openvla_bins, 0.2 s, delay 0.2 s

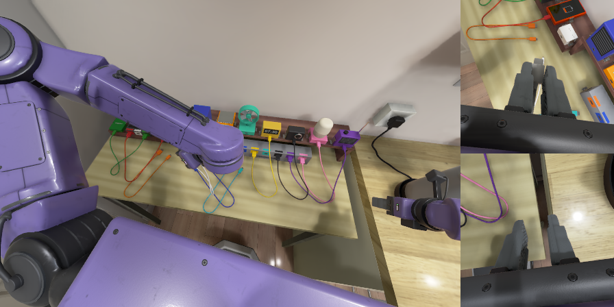R 470 153 534, 7 12 99, 99 13 -8, 28. L -124 -14 499, -53 -2 85, 67 -62 40, 16. Base. Head 16 57. Camera 679, 0 -54 -84

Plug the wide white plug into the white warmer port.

128 128 128 128 128 128 76 131 108 112 127 145 152 3 128 128 128 128 128
